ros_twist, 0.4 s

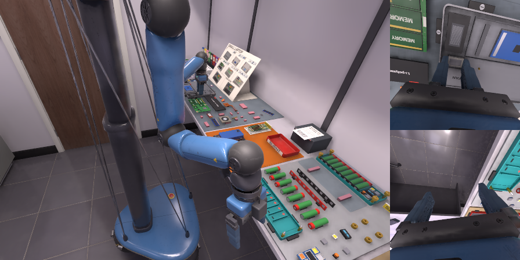R 241 -532 88, 12 -23 -97, 89 46 0, 94. L 338 435 27, 0 0 -100, -12 99 0, 29. Base. Camera 33 -763 602, 18 79 -59, 98 -21 3

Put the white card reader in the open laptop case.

right_twist: {linear: {x: 0.000, y: 0.000, z: 0.000}, angular: {x: 0.00, y: 0.00, z: 0.00}}
right_gripper: {position: 0.094}
left_twist: {linear: {x: 0.001, y: 0.000, z: -0.010}, angular: {x: 0.00, y: 0.00, z: 0.00}}
left_gripper: {position: 0.026}
cmd_vel: {linear: {x: 0.000, y: 0.000}, angular: {z: 0.000}}
